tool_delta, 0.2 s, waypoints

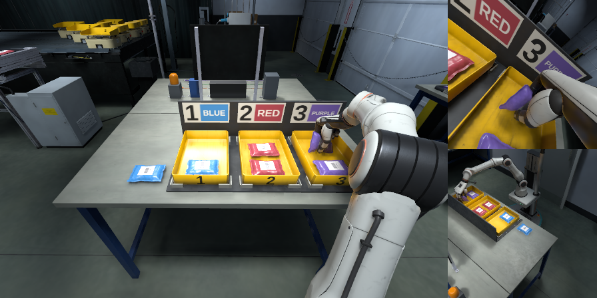R 430 525 692, 1 100 0, 0 0 100, 2, tips 21 48 178, 23 80 179, 9 61 102, -14 58 92, -30 56 83. Base. Head 0 38. Camera 568, 0 62 79, 100 0 0

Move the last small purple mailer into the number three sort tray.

R500500499500500500513t500485500i499518501m500501503r500499501l500500500 B500500500 E500501
